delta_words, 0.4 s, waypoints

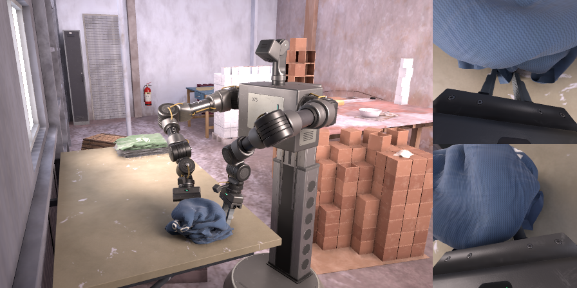R -114 647 1206, 8 79 -61, -99 1 -12, 25. L 34 653 1203, -24 97 -10, -39 0 92, 33. Base. Camera 1467, 0 27 96, 100 0 0

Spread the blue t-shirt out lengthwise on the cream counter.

R left 1 down 3 near 1 tipaway 0 close 6 L left 1 down 3 near 1 tipaway 0 close 7 B500500500
